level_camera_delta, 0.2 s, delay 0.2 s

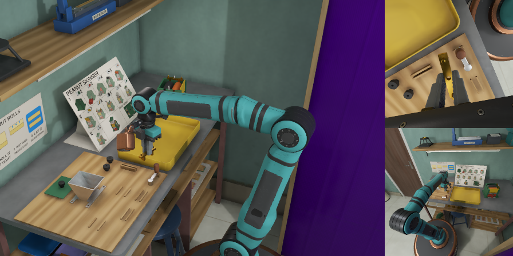R -153 1016 1421, 0 100 -1, 79 0 -62, 13. Base. Camera 1146, 1 54 84, 100 -2 0

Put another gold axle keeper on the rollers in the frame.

R520484647501536500487 B500500500
